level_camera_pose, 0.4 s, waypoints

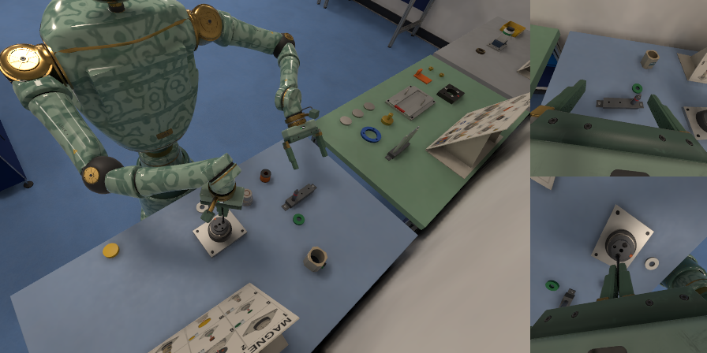R -47 733 367, 0 100 1, -99 0 11, 4. L 224 695 558, 42 57 -71, -86 0 -51, 110. Base. Camera 855, 9 82 56, 99 -10 0
R488683342500600501401500511004 L556674389542557429414500449110 B500500500

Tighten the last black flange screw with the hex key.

R489683341500600500437500578000
